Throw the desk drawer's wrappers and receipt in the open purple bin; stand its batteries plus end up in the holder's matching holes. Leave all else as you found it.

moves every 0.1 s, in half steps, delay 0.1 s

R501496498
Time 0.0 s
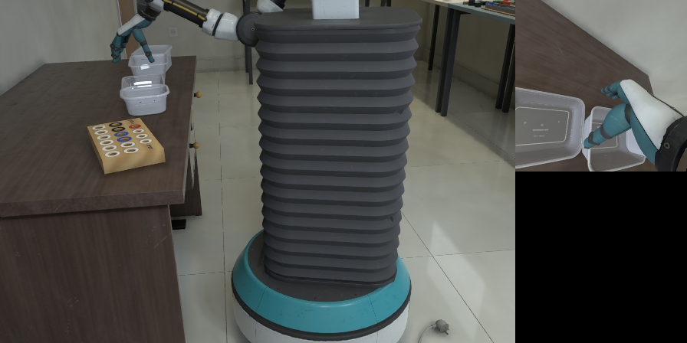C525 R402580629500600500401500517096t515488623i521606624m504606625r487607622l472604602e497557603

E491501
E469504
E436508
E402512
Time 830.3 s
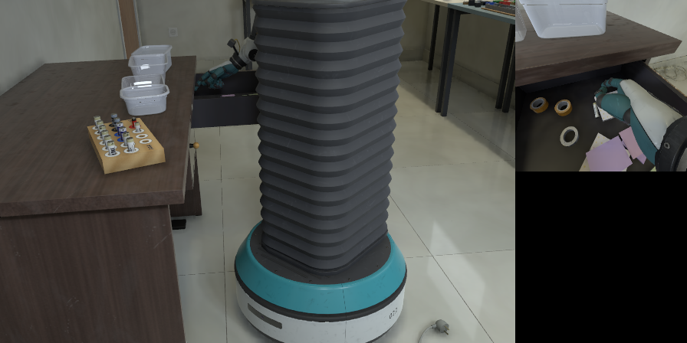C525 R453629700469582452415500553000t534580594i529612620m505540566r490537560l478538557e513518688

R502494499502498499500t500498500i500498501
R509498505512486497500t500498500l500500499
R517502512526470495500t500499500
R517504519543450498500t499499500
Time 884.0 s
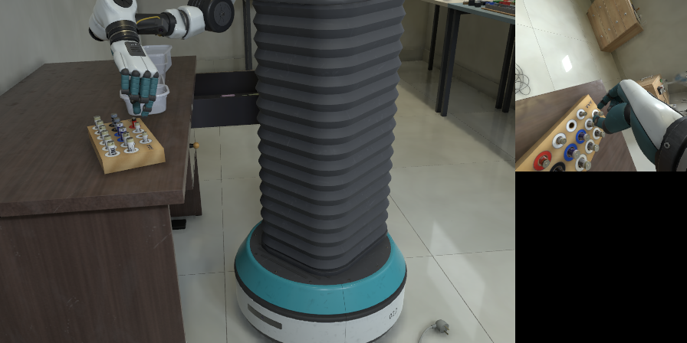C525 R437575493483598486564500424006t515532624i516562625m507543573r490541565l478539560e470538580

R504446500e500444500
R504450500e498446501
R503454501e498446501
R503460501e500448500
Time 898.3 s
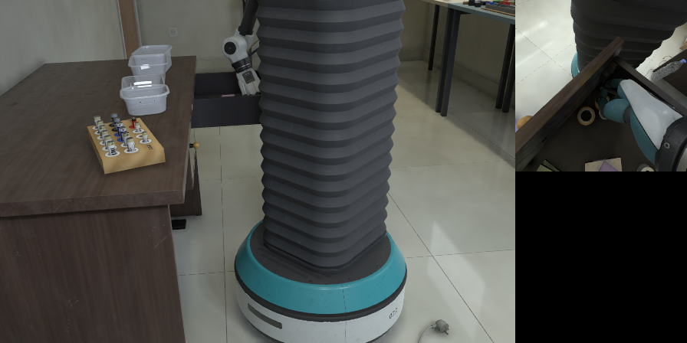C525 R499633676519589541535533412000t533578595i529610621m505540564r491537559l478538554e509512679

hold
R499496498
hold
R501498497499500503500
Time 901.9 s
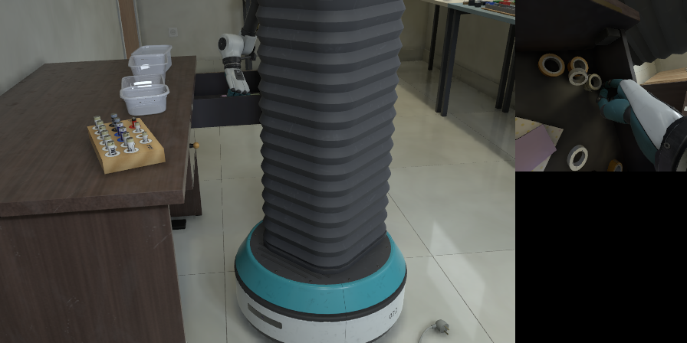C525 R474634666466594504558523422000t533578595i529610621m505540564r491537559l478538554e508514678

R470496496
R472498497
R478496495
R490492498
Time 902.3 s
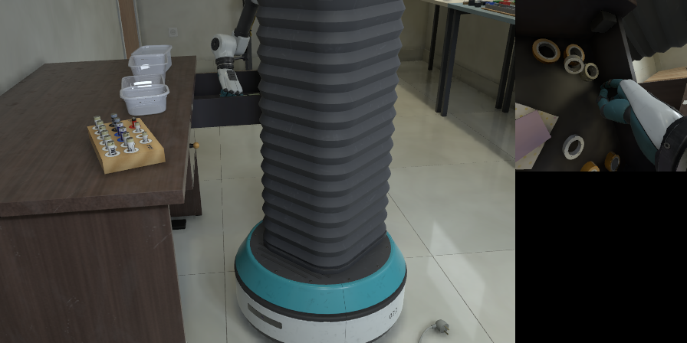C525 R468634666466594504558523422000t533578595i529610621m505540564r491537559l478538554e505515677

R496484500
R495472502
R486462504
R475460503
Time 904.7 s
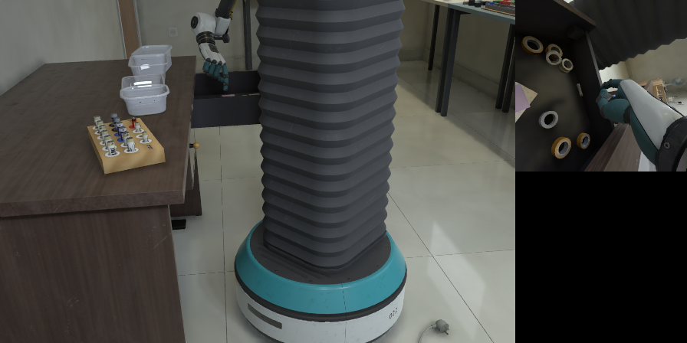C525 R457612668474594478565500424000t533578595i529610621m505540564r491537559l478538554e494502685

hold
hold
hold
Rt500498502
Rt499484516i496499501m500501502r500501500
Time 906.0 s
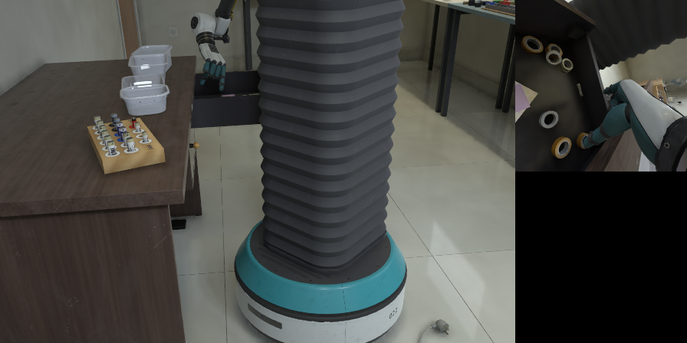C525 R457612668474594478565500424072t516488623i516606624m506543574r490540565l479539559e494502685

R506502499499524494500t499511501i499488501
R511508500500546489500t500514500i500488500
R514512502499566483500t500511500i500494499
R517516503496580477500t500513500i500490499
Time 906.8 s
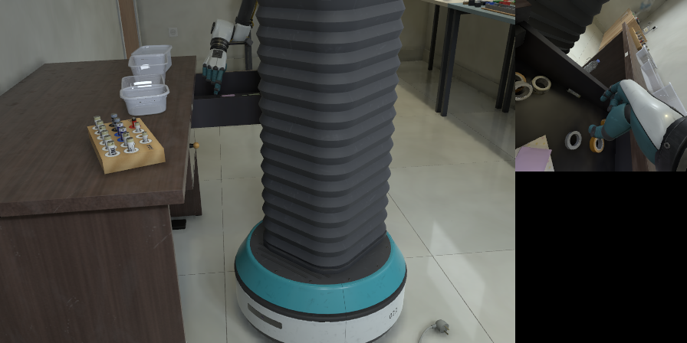C525 R463619670488599490473487405034t515513624i515582625m506543574r490540565l479540559e508507683

R516522493482592469500t500498500i500499500m500500501r500500501l500500501
R518522487478590470500t500503500i500495500
R521524484475588469500t500499500i500501500
R524526480473586470500
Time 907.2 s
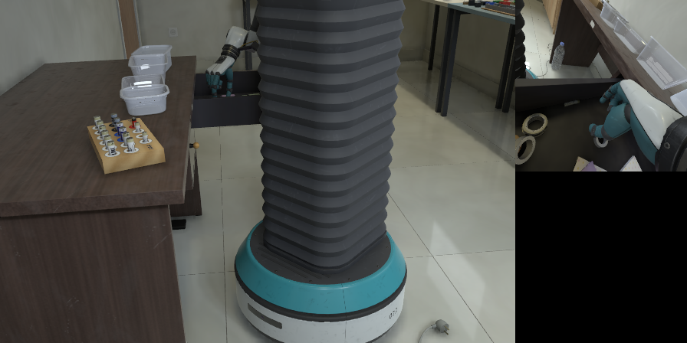C525 R466624668499598480426485435032t515514624i515578625m506543574r490540566l479539559e517511680

R524526476473578470500t500499500
R527526472477568473500
R527524468480554476500
R525520469485540482500
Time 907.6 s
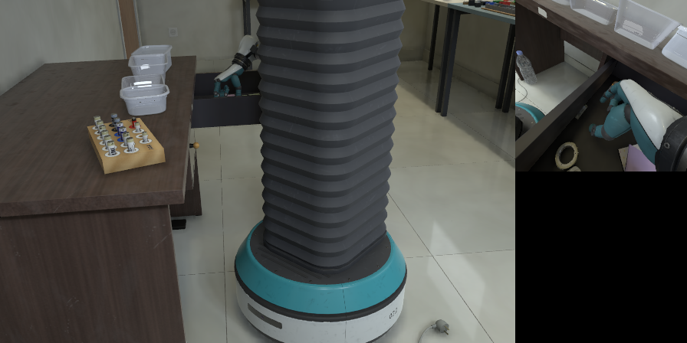C525 R472630662504592461402496481034t515513624i515581625m506543574r490540566l479539559e524515675

R521514473491526489500
R513508481495514494500
R507502490
hold
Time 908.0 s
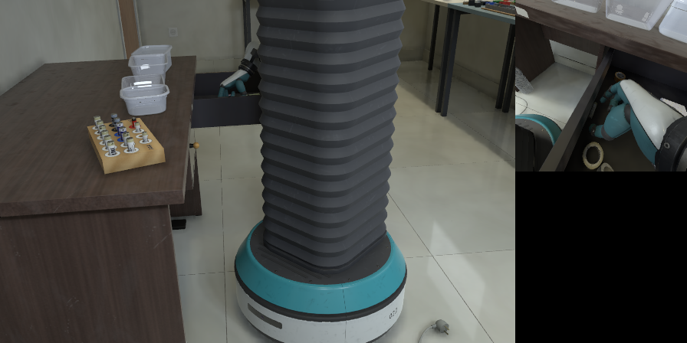C525 R475632659504591458400499490034t515513624i515581625m506543574r490540566l479539559e527517672

R501496497502500499500
hold
hold
hold
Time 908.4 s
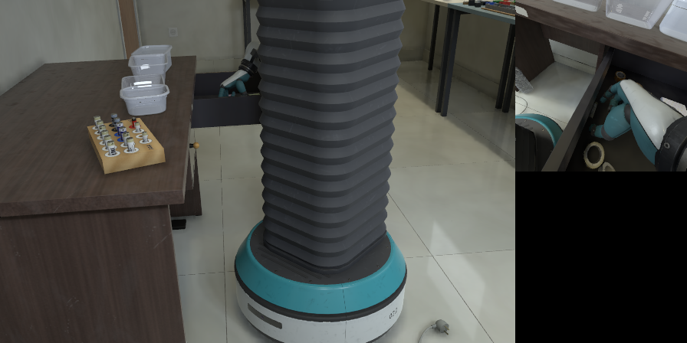C525 R475632659504591458400500490034t515513624i515581625m506543574r490540566l479539559e527517673

hold
R491508489
R482518480500502500500
R481522478
R489520485
R497516493
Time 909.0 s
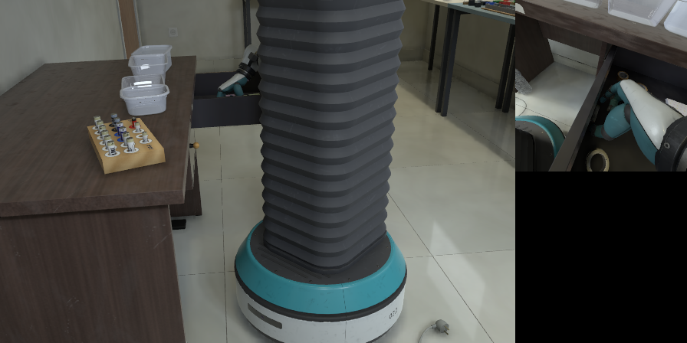C525 R472636656504591458400500491034t515513624i515581625m506543574r490540566l479539559e524521668

R500512496
R501506497
hold
R500500496500500500500
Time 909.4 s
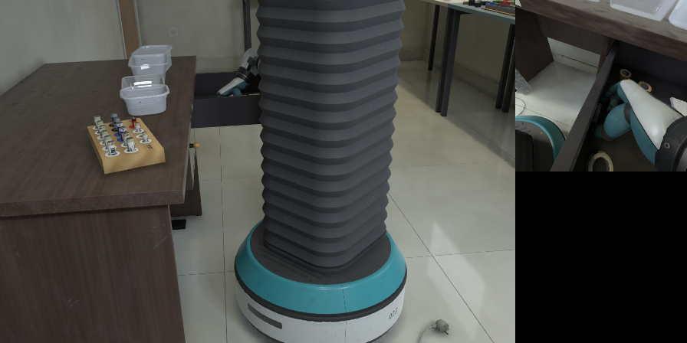C525 R472638656504591458400500491034t516513624i515581625m506543574r490540566l479539559e523523666

hold
hold
R498500496500498500500t499505500i500495500
R498500496500496500500
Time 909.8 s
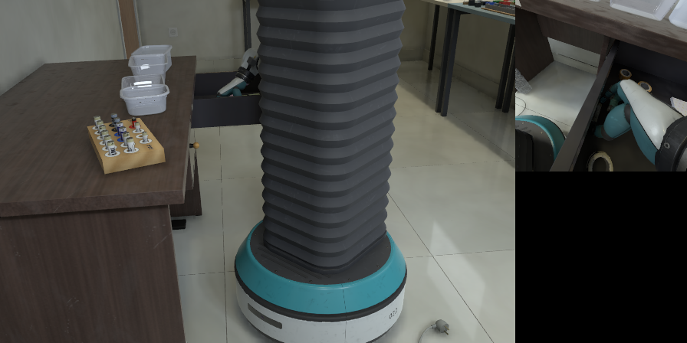C525 R472638656504591458400500491032t516514624i515580625m506543574r490540566l479539559e523523666

hold
Rt499505500i500495500
Ri500495500
Rt499500500i500495500
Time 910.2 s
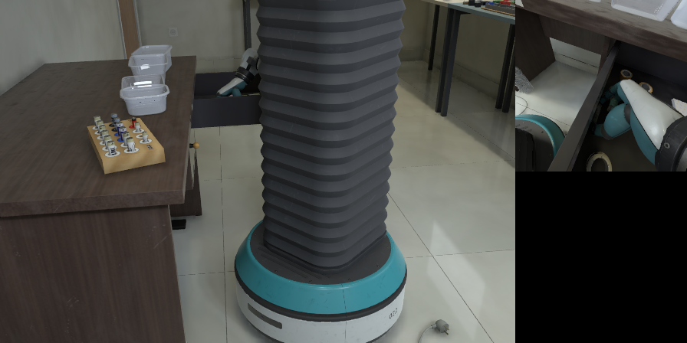C525 R471638655505590458401500489029t516516625i515576626m506543574r490540566l479539559e523524666

Ri500495500
Ri500495500
Ri500494500
Ri500494500
Ri500493500
R503500497i500493500
Ri500492499
Ri500491499
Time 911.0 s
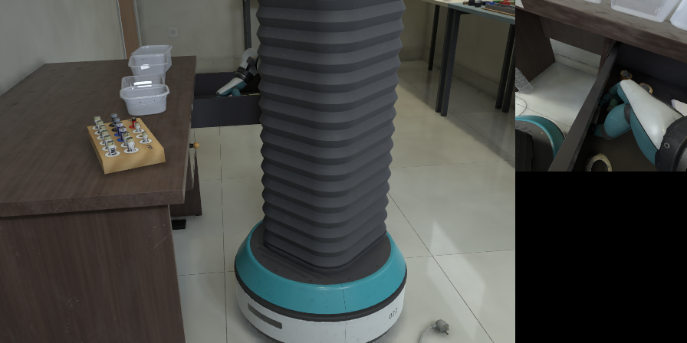C525 R471638655504590458401499489028t515515625i515571626m506543574r490540566l479539559e522524666

R504498498t500504500i501493499
Rt500509499i501490498m500500499r500500499l500500499
Rt501513498i502487496m500500497r500500497l501500497
Rt501514498i502486497
Rm500500497r500500497l501500497
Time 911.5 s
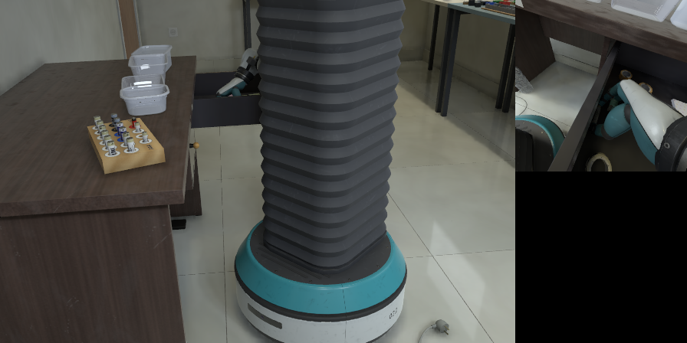C525 R471638655504591458401500490025t515516624i515569626m506543571r490540563l479539557e523523666

Rt500512498i501487497m500500497r500500497
Rm500500497l500500498
Rm500500497r500500497l500500498
hold
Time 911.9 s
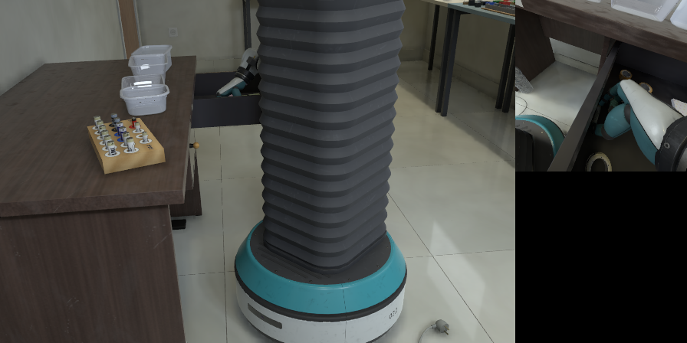C525 R471638655504591458401500490025t515516624i515569626m506543568r490540560l479540554e523523666

Rm500500497r500501497l500501498
R501496497
R501486497
R500472500501498502500m500501498r499501499l500501499
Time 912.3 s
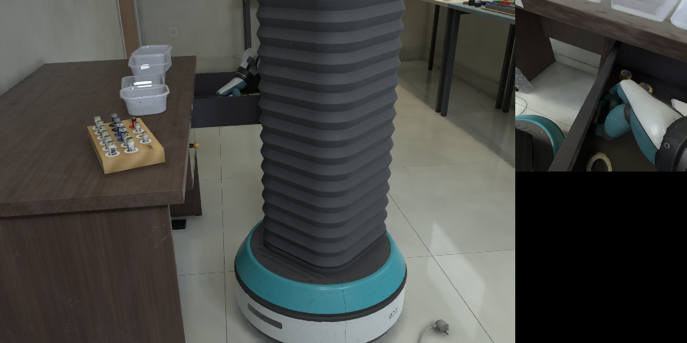C525 R471637655505591458401500490025t515516624i515569626m506543565r490541557l479541552e523523667

R493448510502490504500t501510499i502489498
R487428524504480509500t500507500i501492499m500501499r500502499l500501499
R477414537510454517500t501506500i501494499m500500501r500501500l501500500
R470412544514428527500t501507499i501493498m500500502r500500501l501499501
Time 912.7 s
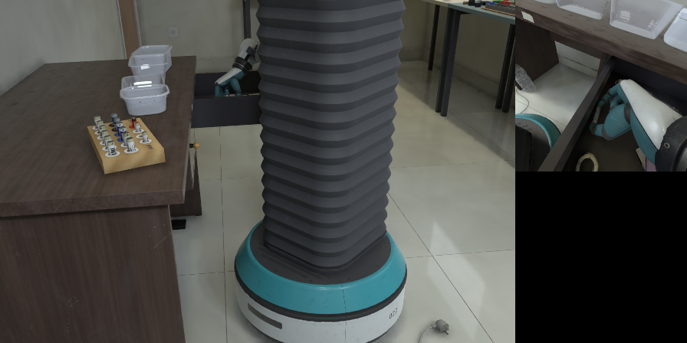C525 R468623661505593463405493469027t515515625i515569626m506544564r490542557l479541552e523512678

R467420534516408530500t501509499i501492498
R474432516515400528500t500510499i501491498
R479442498512396527500t500511499i501490498m500500499r500501499l500501499
R482446490509394525500t500512498i501488497
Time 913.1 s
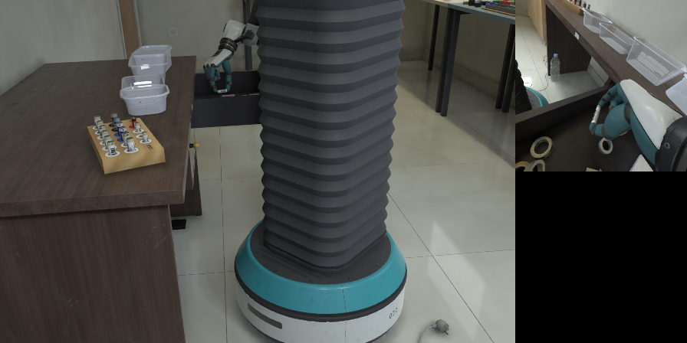C525 R464612665507597476441484421026t515516625i515569626m506544565r490542557l479541552e510502687

R483450486505396522500t501513498i502487497m500501498
R481450487504394518500
R478450486502392514500r500501499
R476452485499392513500
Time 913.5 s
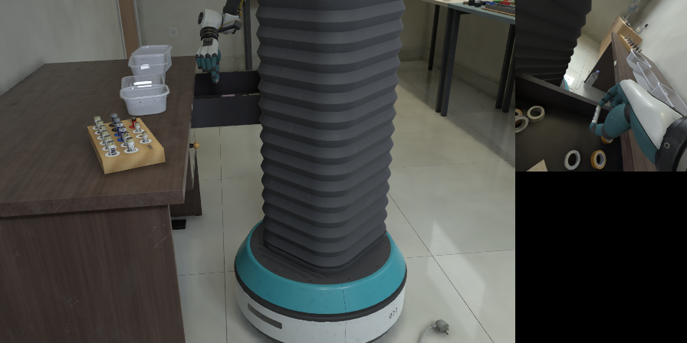C525 R459602663508599485518484403026t515516624i515569626m506545563r490543556l478542551e494496689

R472452486499394512500
R469452490499394512500
R463454495499392512500
R457460497498392514500
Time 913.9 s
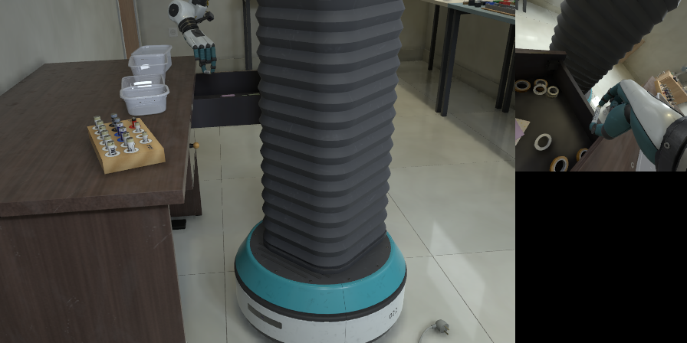C525 R453594662509599491579487440026t515516624i515569626m506545563r490543556l478542551e477490686

R449468499497396517500
R447478500496402520500
R451494502497416517500
R458508504498434514500
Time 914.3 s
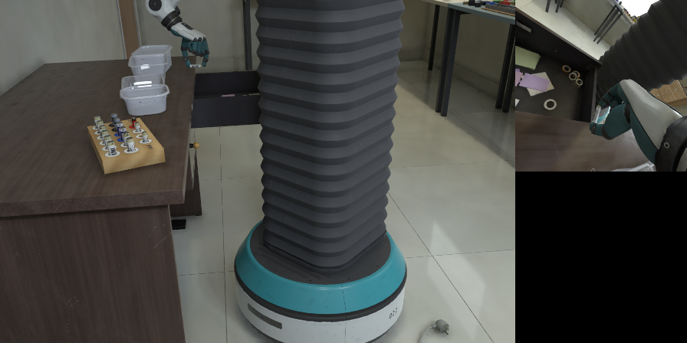C525 R444592663503600491600497492026t515516624i515569626m506545563r490543556l478542551e467488682

R475522503500462509500t500508499i501491498
R491530500i501492498
R501530497t501506499i501493499m500499501r499500501
R503522497i501494499m500499502r500499502l500499501
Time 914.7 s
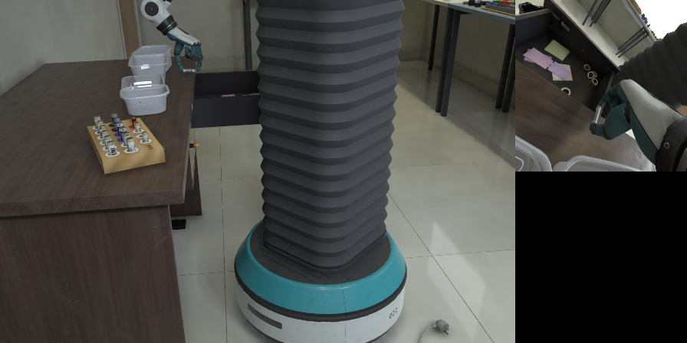C525 R441598663500600491600500509027t515516624i515570626m506545564r490543557l478542551e468495678

R503514497m500499502r500499502l500499502
R501508497t500506500m500500502r500499502
R501504497
hold
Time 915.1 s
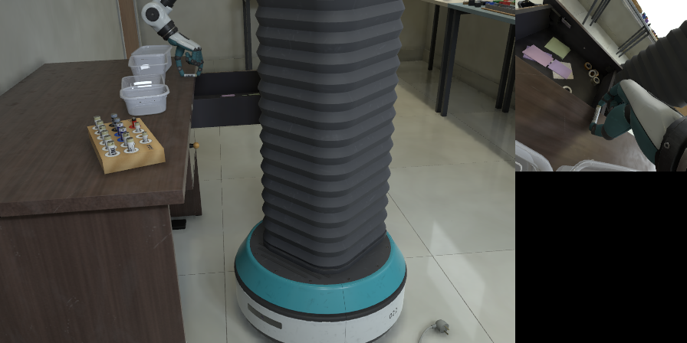C525 R441600663501600491600500509027t515515624i515570626m506544566r490542559l478541553e469499677

hold
Rt500509499i500492499
Rt501510498i501491498m500500499r500500499l501500499
R501496497t500505499i500495499
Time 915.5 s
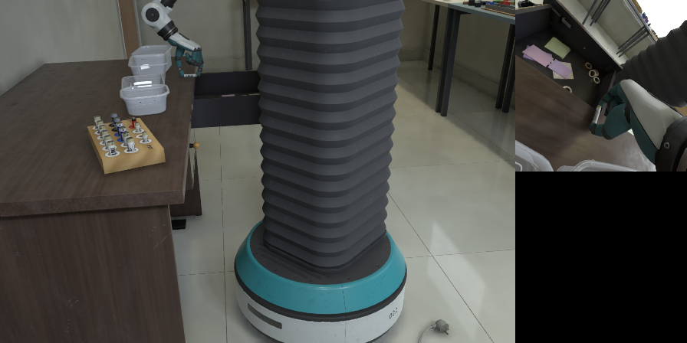C525 R441600663501600491600500509026t515516624i515569626m506544566r490542559l478541553e469499677

Rt500499500i501500500m500500501r500500501l500500501
R501494497t500497500i500502500m500500501r500500501l499500501
Rt500496500i500504500
R499490498t500494500i500510499m500500502r500499502l500500501
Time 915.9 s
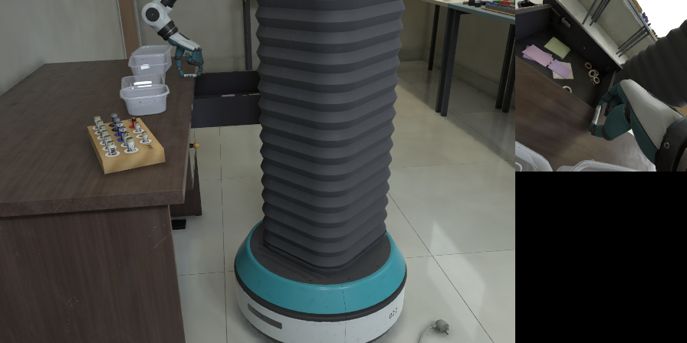C525 R441600663500600491600500509032t515512624i515573626m506544566r490542559l478541554e469498677

R501486497t500498500i500509500m500499505r500498503l501500502
R501480497t500503500i500505500m500500505r500499505
R502474499m500500505r500500504l500500502
R500464500r500500502
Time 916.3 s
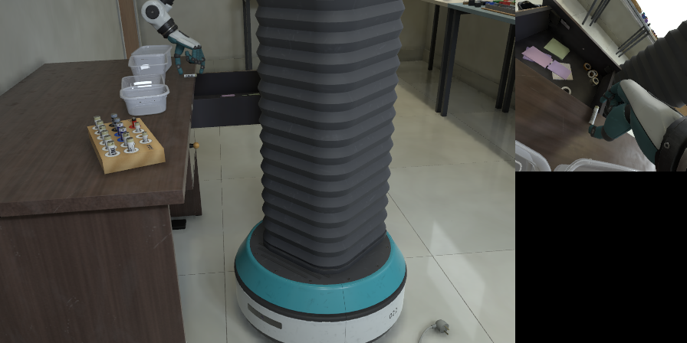C525 R441597663500600491600500509034t515513624i515580626m506544572r490540564l478541556e468495679

R499458498m500500502r500500502l500500502
R505460491497512497500
R513470481491538495500
R520482471486566493500l501499502
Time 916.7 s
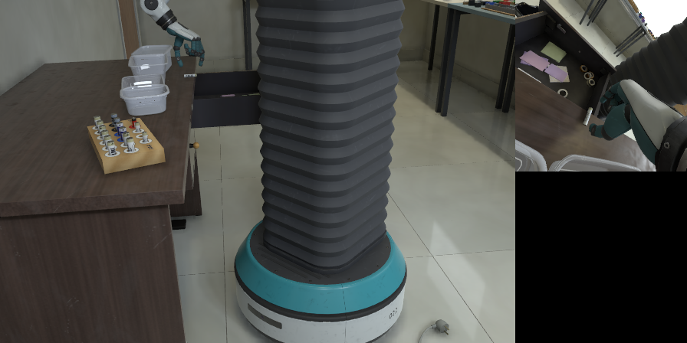C525 R442590662501599489600499499033t515514624i515580626m506544574r490540566l478540558e465486681

R518494466481584491500
R511498466478594490500
R506500469475598489500
R501498473474598485500
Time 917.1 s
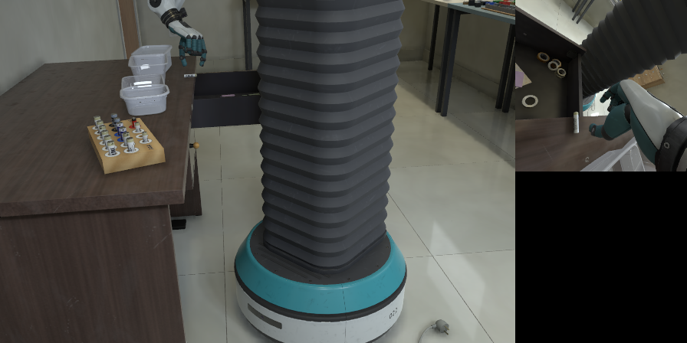C525 R444590655496597475577487438033t515514624i515580626m506544574r490540566l479539559e472486685

R498498477471598484500
R496494482470596483500
R496494486469596481500
R495492494464596479500
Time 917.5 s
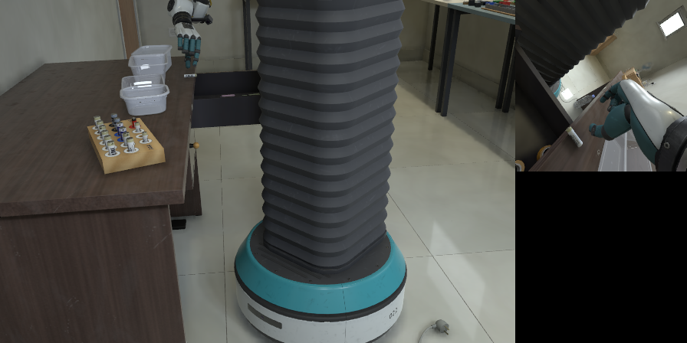C525 R443589651488591461523464409033t515514624i515580626m506544574r490540566l479539559e484490689

R495492498462594478500
R496492502459592477500
R496494506458592475500
R498496510454590475500
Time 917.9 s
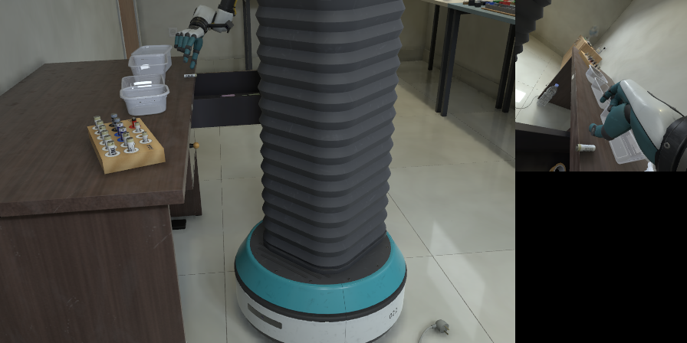C525 R441588653474582449463443427033t515514624i515580626m506544574r490540566l479539559e499495690

R499500513452586476500
R500502515448586477500
R501504517446584478500
R504506518444582477500
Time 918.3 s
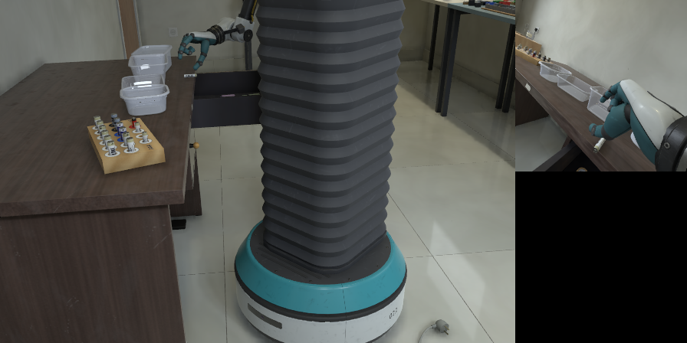C525 R440588656457570443428435475033t515514624i515580626m506544574r490540566l479539559e512501687

R506508519443580480500
R508510518440578483500
R510510517437578487500
R511512515436578489500
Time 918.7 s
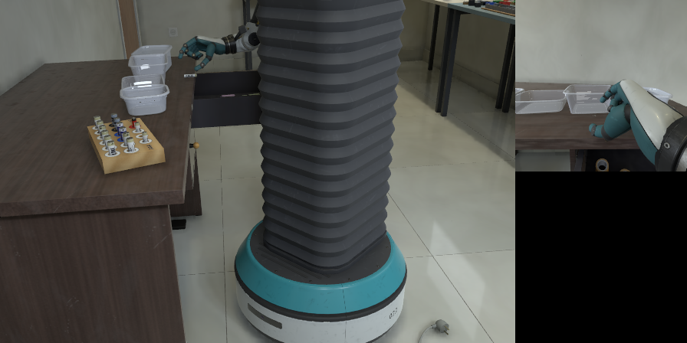C525 R441590660435553446425448540033t515514624i515580626m506544574r490540566l479539559e521506683

R517514512437578491500
R519516507440576494500
R522516505445574494500
R522516501452566495500
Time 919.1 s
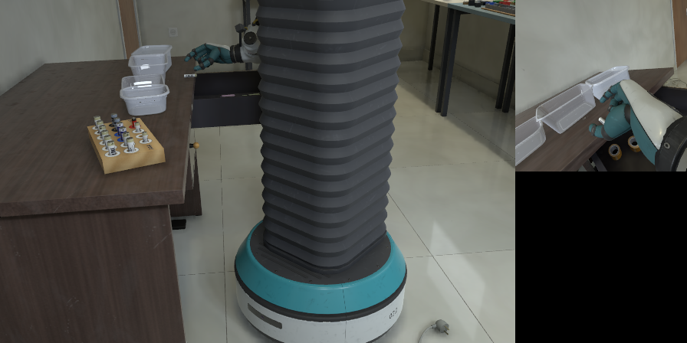C525 R444593663413537467457478587033t515514624i515580626m506544574r490540566l479539559e525512678

R522514499462558498500
R518510496472546497500
R514506496481532497500
R508504499490520498500
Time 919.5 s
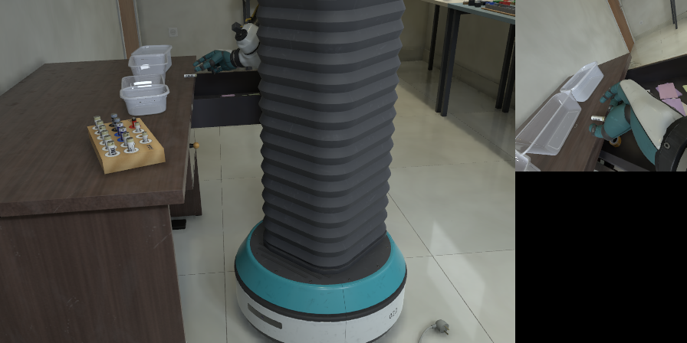C525 R447595664407534489487498599033t515514624i515580626m506544574r490540566l479539559e525515675

R504500498
hold
hold
hold
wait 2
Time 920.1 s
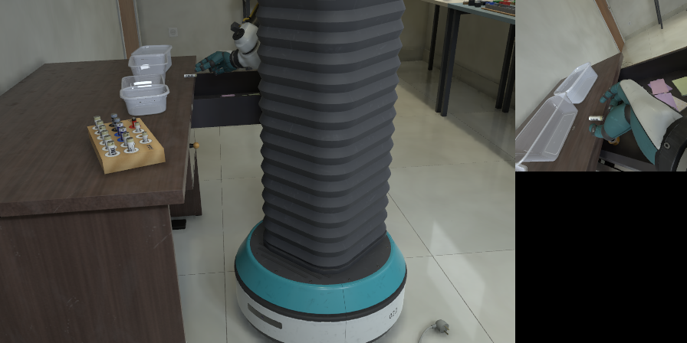C525 R448595664406534492491500600033t515514624i515580626m506544574r490540566l479539559e524516674

hold
R490510498498494501500t500512500i500488500
R484522498498490501500
R484526498t500511500i500487500
R492520497499496498500t500503500i500494500
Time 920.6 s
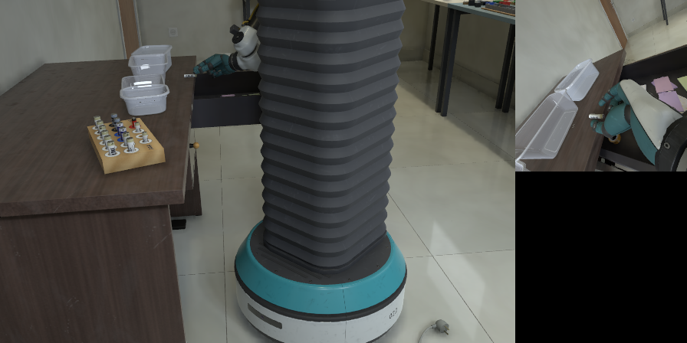C525 R445600664407534487487501599015t515526624i515567626m506544574r490540566l479539559e523518673

R497516497t500502500i500496500
R499512498t500503500
R501506497t500501500i500497499
Rt500505499i501494498m500500499r500500499l500500499
